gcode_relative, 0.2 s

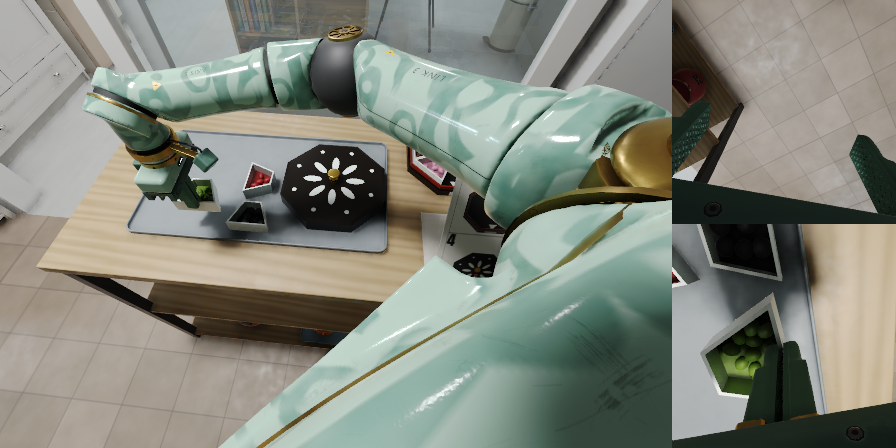R 568 -53 98, 0 0 -100, -72 69 0, 2. L 342 384 120, 0 0 -100, 0 100 0, 110. Base. Camera 139 -44 549, 40 -34 -85, -65 -76 0

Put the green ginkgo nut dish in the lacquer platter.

T1 G91 G1 X-14.4 Y-30.3 Z11.3 A-0.1 B-0.1 C4.1 S0.0
